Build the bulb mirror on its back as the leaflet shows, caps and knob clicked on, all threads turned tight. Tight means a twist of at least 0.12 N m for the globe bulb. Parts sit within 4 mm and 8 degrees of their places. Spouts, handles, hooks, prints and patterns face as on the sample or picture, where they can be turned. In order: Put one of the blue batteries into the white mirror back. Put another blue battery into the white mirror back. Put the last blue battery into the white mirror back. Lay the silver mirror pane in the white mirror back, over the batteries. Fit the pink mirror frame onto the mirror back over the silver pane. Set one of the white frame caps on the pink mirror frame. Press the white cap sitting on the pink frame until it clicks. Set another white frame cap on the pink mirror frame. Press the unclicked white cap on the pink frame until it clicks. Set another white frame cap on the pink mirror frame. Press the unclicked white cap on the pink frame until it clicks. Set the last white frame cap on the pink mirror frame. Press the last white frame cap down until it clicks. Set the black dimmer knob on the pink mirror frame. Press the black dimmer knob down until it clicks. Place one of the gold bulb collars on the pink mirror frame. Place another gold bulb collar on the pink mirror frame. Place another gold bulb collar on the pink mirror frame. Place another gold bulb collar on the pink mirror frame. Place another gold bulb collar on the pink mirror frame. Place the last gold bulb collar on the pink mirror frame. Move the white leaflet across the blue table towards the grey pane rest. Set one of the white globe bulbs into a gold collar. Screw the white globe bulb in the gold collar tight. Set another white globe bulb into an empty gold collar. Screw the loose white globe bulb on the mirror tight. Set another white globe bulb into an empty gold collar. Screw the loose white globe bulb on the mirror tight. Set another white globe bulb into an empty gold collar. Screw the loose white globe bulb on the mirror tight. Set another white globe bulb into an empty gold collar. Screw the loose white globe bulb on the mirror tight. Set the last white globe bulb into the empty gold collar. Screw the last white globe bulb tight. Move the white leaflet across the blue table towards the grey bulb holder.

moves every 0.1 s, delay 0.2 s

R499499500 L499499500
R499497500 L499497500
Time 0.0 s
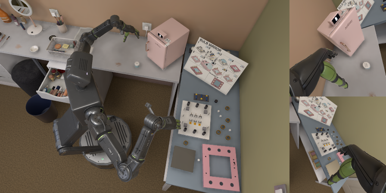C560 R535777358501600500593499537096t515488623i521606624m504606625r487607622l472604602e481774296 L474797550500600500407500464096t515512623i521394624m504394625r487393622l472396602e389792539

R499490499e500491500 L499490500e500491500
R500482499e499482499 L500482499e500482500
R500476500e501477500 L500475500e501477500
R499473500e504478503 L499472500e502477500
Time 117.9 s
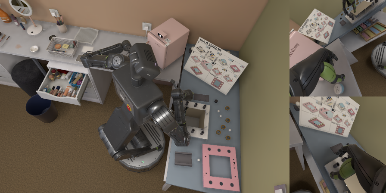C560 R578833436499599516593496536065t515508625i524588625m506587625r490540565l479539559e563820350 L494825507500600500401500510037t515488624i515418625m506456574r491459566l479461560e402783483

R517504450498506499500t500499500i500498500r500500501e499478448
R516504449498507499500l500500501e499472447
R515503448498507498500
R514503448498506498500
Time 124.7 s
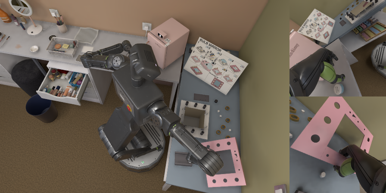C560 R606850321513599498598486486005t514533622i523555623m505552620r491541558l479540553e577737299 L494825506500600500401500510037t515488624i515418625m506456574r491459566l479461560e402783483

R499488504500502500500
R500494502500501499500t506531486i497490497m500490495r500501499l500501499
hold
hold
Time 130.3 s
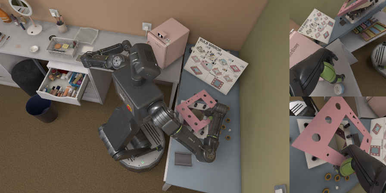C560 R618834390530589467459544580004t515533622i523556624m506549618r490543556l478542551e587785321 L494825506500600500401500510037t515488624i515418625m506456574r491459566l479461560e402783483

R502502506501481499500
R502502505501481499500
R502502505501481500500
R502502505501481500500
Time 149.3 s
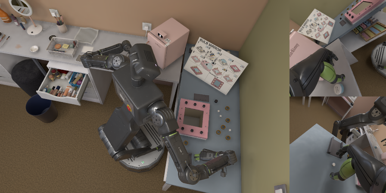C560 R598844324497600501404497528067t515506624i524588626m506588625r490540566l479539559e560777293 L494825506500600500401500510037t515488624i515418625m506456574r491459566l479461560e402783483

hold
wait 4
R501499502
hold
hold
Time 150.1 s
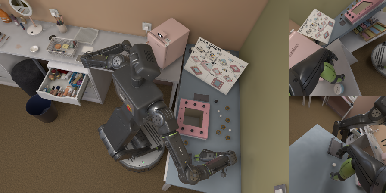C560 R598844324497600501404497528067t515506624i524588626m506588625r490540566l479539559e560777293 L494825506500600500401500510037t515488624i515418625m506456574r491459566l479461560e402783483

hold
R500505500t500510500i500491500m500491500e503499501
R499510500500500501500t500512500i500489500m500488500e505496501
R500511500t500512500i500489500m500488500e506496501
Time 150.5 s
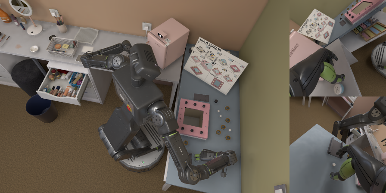C560 R598844324497600501404497528067t515506624i524588626m506588625r490540566l479539559e560777293 L494825506500600500401500510037t515488624i515418625m506456574r491459566l479461560e402783483

R501509500t500510500i500488500m500488500e505497501
R500505501t500509500i500488500m500489500
R500501501t500509500i500494500m500495500
Rt500503500i500496500m500496500 L500500501
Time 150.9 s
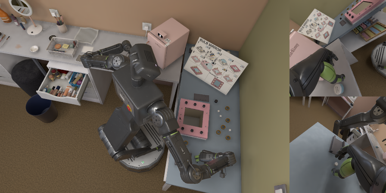C560 R598849324496600501404496528039t515520624i524574626m506574625r490540566l479539559e562775293 L494825506500600500401500510037t515488624i515418625m506456574r491459566l479461560e402784483

Rt500503500
Rt501505499i500495499m500496499
Rt500501500i500499500m500499500
hold
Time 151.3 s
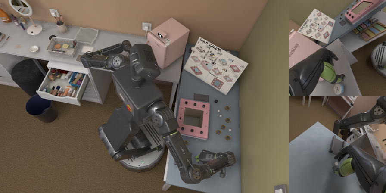C560 R598849324496600501404496528024t515527624i524566626m506566625r490540566l479539559e562775294 L494825506500600500401500510037t515488624i515418625m506456574r491459566l479461560e402783483

Rt500499500
R499500502
R498502506
R496505510
R496509512
R497513510
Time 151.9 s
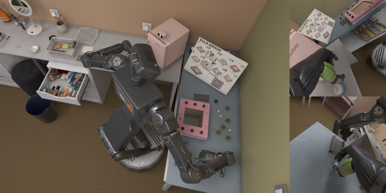C560 R597850325496600501404496528022t515528624i524565626m506565625r490540566l479539559e562776294 L494825506500600500401500510037t515488624i515418625m506456574r491459566l479461560e402783483

R499514505
R500512502
R500506501
hold
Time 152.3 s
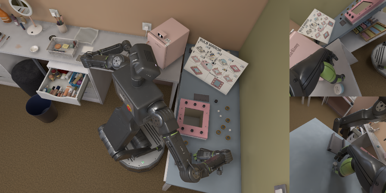C560 R596855329496600501404496528022t515529624i524565626m506565625r490540566l479539559e562780295 L494825506500600500401500510037t515488624i515418625m506456574r491459566l479461560e402783483

Rt499499501
Rt499499501
Rt499503501i500494500m500495500
Rt499504500
Rt499505500i500493500m500495500
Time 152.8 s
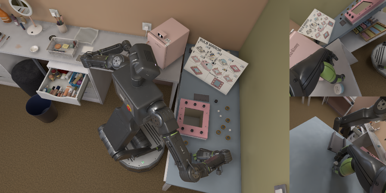C560 R596856329497600501404497528021t516529624i524565626m506565625r490540566l479539559e562781296 L494825506500600500401500510037t515488624i515418625m506456574r491459566l479461560e402783483

R499503500t499506500m500495500
hold
R498503500500500501500t499504499i500498499m500499499
Rt500509497i499494498m500497498r500500499l500500499
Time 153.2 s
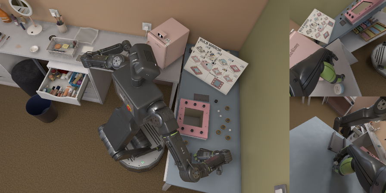C560 R596856329497600501404497528012t516531625i524558626m506559626r490540566l479539559e562780296 L494825506500600500401500510037t515488624i515418625m506456574r491459566l479461560e402783483

Rt500514495i499492497m500495497r500500497l500500497
Rt501516495m500494498
R499501501i498493498m500494498r500500497l501500497
R499499501r500500497l501501498
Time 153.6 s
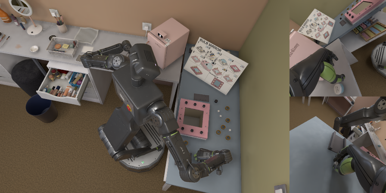C560 R596856329497600501404497528008t515533624i524555625m506557625r490540565l479539558e562780296 L494825506500600500401500510037t515488624i515418625m506456574r491459566l479461560e402783483

R499494501m499493497l501501498
R500487502r500500497l500500498
R502476505
R504467512t501512496m500494497r500500497l500500498
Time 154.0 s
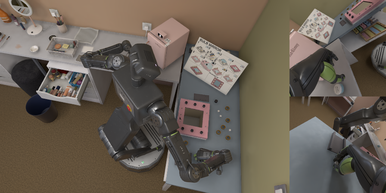C560 R596855329496600501404496528006t515535624i523555626m506557625r491540561l479540555e562780295 L494825506500600500401500510037t515488624i515418625m506456574r491459566l479461560e402783483

R507468526
R511476539e520498511
R514485546r499501499l500501499e523511519
R515493547e523519524
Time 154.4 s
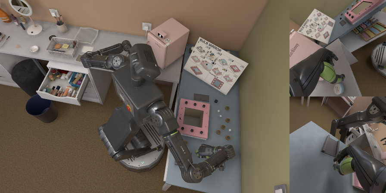C560 R597844334496600501404496528006t516535624i523555626m506557625r491540558l479540553e564775295 L494825506500600500401500510037t515488624i515418625m506456574r491459566l479461560e402783483

R515497549e525519528
R516497550r500501499l500501499e527517532
R516497551e527515535
R515498551500499499500e525512536
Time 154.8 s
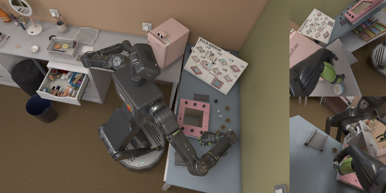C560 R603840355496600500404496529006t516535624i523555626m506557625r490541557l479541552e575781305 L494825506500600500401500510037t515488624i515418625m506456574r491459566l479461560e402783483

R515497550r500502499e524510538
R515497550e523508540
R515498550e521504541
R515498550e519504544
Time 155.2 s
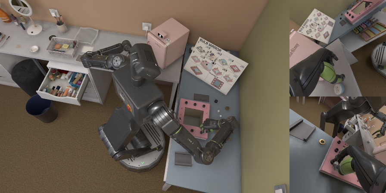C560 R609839377496600500404496528006t516535624i523555626m506557625r490542556l478542551e585787321 L494825506500600500401500510037t515488624i515418625m506456574r491459566l479461560e402783483

R514497549
R513498547
R512501541
R509505533
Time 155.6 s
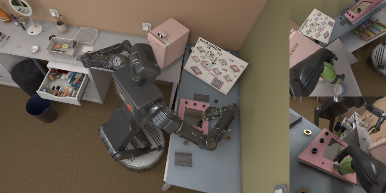C560 R615838399496600500404496528006t516535624i523555626m506557625r490543556l478542551e593789341 L494825507500600500401500510037t515488624i515418625m506456574r491459566l479461560e402784483

R505508519
R501510506
R500507499
R500504498
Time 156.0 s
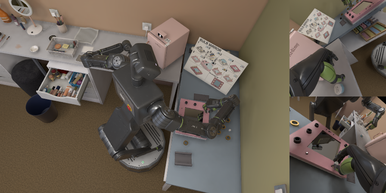C560 R619840413496600500404496528006t516535624i523555626m506557625r490543556l478542551e596790357 L494825507500600500401500510037t515488624i515418625m506456574r491459566l479461560e402783483

hold
hold
hold
hold
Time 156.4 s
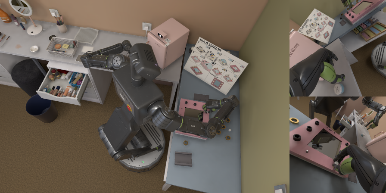C560 R619843413496600500404496528006t516535624i523555626m506557625r490543556l478542551e595790357 L494825507500600500401500510037t515488624i515418625m506456574r491459566l479461560e402783483

Rt500511497m500495498
R499499497
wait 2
Rt500511497
Rt500510497i499494498m500496498
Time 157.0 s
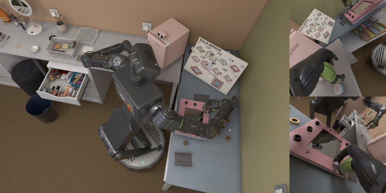C560 R619843413496600500404496528007t515534624i523555625m506557625r490543556l478542551e595791356 L494825507500600500401500510037t515488624i515418625m506456574r491459566l479461560e402784483

Rt500509497
R500502498501500500500i499495498
R500506497502500500500t501508498
R500508497t501509498
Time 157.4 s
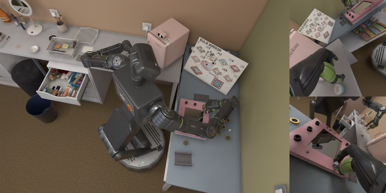C560 R619843413496600500404496528007t515534624i523554625m506557625r490543556l478542551e595791357 L494825507500600500401500510037t515488624i515418625m506456574r491459566l479461560e402784483

R500508498t501511497i499494498m500495498
Rt501512496
Rt501511497i499495498
Rt501510497m500496498
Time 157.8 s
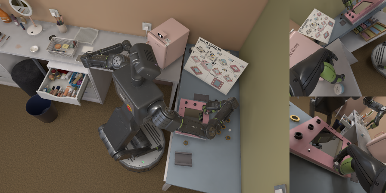C560 R619846412496600502404496528007t515534625i523554625m506557625r490543556l478542551e595792356 L494825507500600500401500510037t515488624i515418625m506456574r491459566l479461560e402784483

hold
Rt501508498i499496499m500497499
Rt500503499i500499499m500499499
Rt500499500i500501500m500501500
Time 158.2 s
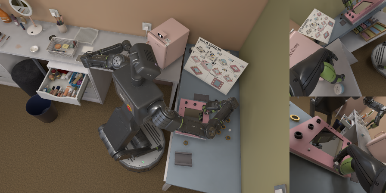C560 R619846412496600502404496528007t515534624i524554625m506557625r490543556l478542551e595792356 L494825507500600500401500510037t515488624i515418625m506456574r491459566l479461560e402784483

Rt500497500i500503500m500503500
Rt500495500i500505500m500505500
Rt500493500i501511500m500508500r500499502l500499501
Rt500492500i500509500m500506500r500498506l501498505
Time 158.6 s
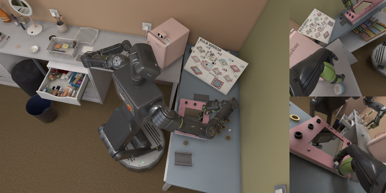C560 R619846412496600502404496528009t515533624i524555625m506558625r490543556l478542551e595792356 L494825507500600500401500510037t515488624i515418625m506456574r491459566l479461560e402784483

Rt500493500i500505500m500503500r500498504l500498504
Rt500494500r500497504l501498504
R500495499t500501500r500498504l500499504
R500489500499500500500t500504500
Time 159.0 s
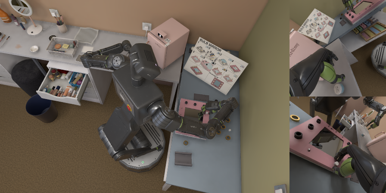C560 R619846412496600502404496528025t515526624i524565625m506566625r490541560l479540555e595792356 L494825507500600500401500510037t515488624i515418625m506456574r491459566l479461560e402784483

R505488501l500500503
R510492503r500501502
R512498503
R511502502
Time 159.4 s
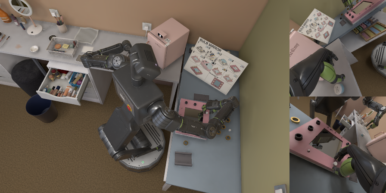C560 R619844412496600501404496528024t515527624i524565625m506566625r490539564l478539558e595790357 L494825507500600500401500510037t515488624i515418625m506456574r491459566l479461560e402784483

R506504500499500500500
R502504499
R500505498i499499500
hold
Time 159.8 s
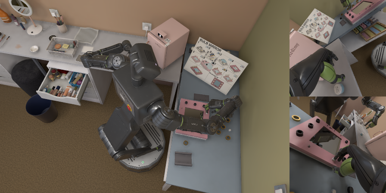C560 R624843414496600501404496528023t515528624i524566625m506566625r490540566l478539560e597788362 L494825507500600500401500510037t515488624i515418625m506456574r491459566l479461560e402783483

hold
hold
R501509497499500499500i500499501
R501513496
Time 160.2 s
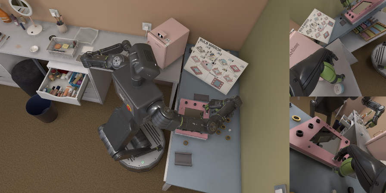C560 R624843414496600500404496528023t515528624i524566625m506566625r490540566l478539560e597788363 L494825507500600500401500510037t515488624i515418625m506456574r491459566l479461560e402783483

R501517495498500499500
R502519494
R503520494498500499500
Ri500499501
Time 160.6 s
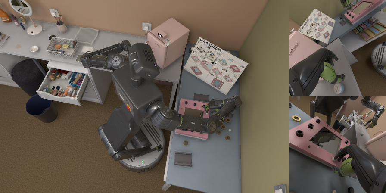C560 R624844414495600500404495528023t515528624i524566625m506566625r490540566l478539560e597788364 L494825507500600500401500510037t515488624i515418625m506456574r491459566l479461560e402783483

Ri500498501
hold
hold
R501513496499500498500
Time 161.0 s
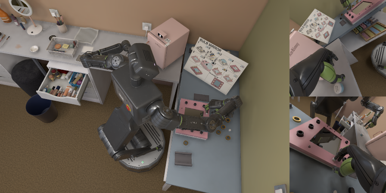C560 R624844413494600500404494528023t515528624i523565625m506566625r490540566l478539560e597788365 L494825507500600500401500510037t515488624i515418625m506456574r491459566l479461560e402783483

R500506498499501499500
R500495499499503499500i501499500
R501484499500507499500
R503480501501516499500
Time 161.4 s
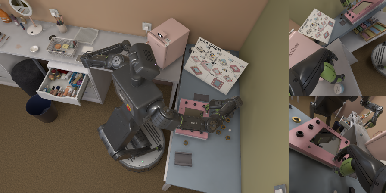C560 R624844413493600499404493529022t515528624i523565626m506566625r490540566l478539560e597788365 L494825507500600500401500510037t515488624i515418625m506456574r491459566l479461560e402784483

R505486501500525499500i500501500
R509494501500529499500e497502477
R512501502500529499500
R514506503500529499500
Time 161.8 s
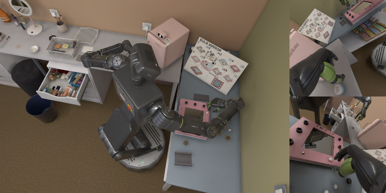C560 R626838414494600501416494554022t515528624i524564626m506566625r490540566l478539560e597789357 L494825507500600500401500510037t515488624i515418625m506456574r491459566l479461560e402784483

R515509504500529499500
R516509503500529499500
R515509503500528499500
R515510503500528499500
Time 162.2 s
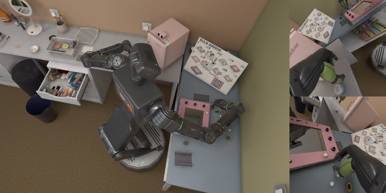C560 R633841416496600503447495585022t515528624i524565626m506566625r490540566l478539560e594791349 L494825507500600500401500510037t515488624i515418625m506456574r491459566l479461560e402783483

R515510504499529499500
R514510503499529499500
R512510503500526499500
R507510502500517499500
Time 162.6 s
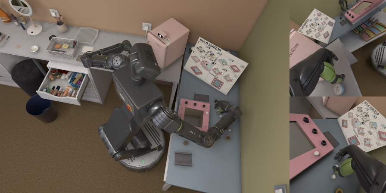C560 R639845417498600503482496598022t515528624i524565626m506566625r490540566l478539560e591794345 L494825507500600500401500510037t515488624i515418625m506456574r491459566l479461560e402783483

R502509500500509499500
R499505500500504499500
R499502499
R500500499500500500500
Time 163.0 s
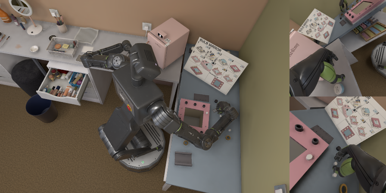C560 R643849418500600503510497599022t515528624i524565626m506566625r490540566l478539560e589797342 L494825507500600500401500510037t515488624i515418625m506456574r491459566l479461560e402783483

hold
hold
R503502503
R507505505
